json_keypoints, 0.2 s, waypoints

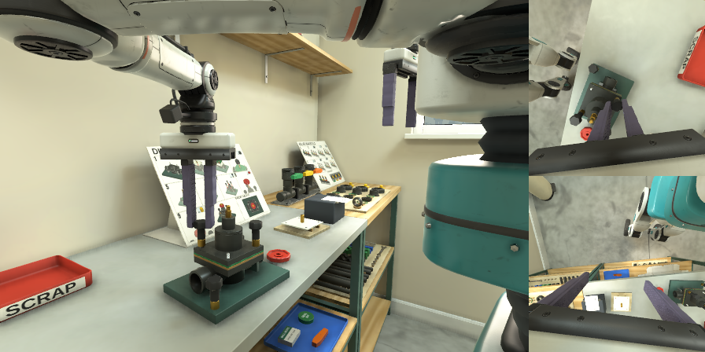R 322 -280 1150, 0 0 -100, 0 100 0, 128. L 485 206 954, 0 0 -100, 77 64 0, 24. Base. Camera 11 480 1113, 73 -67 -13, -68 -73 0
{"right": {"points": [322.1, -280.0, 1270.1, 322.1, -353.9, 1150.0, 322.0, -205.9, 1150.2]}, "left": {"points": [484.1, 205.9, 1074.2, 501.6, 219.8, 954.3, 467.6, 191.4, 954.2]}, "base": [0.0, 0.0, 0.000]}

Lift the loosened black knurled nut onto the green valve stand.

{"right": {"points": [321.7, -280.0, 1269.6, 321.6, -353.9, 1149.5, 321.6, -205.9, 1149.7]}, "left": {"points": [483.7, 206.6, 1076.0, 490.6, 223.4, 956.1, 478.2, 189.7, 956.0]}, "base": [0.1, 0.0, 0.000]}
